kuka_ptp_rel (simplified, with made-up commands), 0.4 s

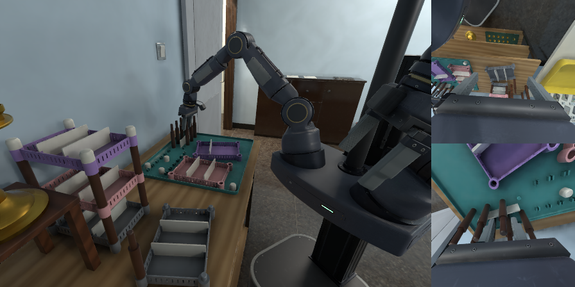R joints 49 31 -16 77 0 43 -4, 326 -686 876, 11 -17 -98, 85 53 0, 36. L joints -10 -14 6 118 -6 60 -29, 337 156 1104, 29 -29 -91, 71 70 0, 110. Torso joints 499. Base. Camera 683 299 1273, -43 -79 -43, -88 48 0

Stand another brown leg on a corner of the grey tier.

R: PTP_REL {A1 0.00, A2 0.05, A3 -0.01, A4 0.03, A5 0.02, A6 -0.07, A7 -0.01}
R: GRIP(0.0)
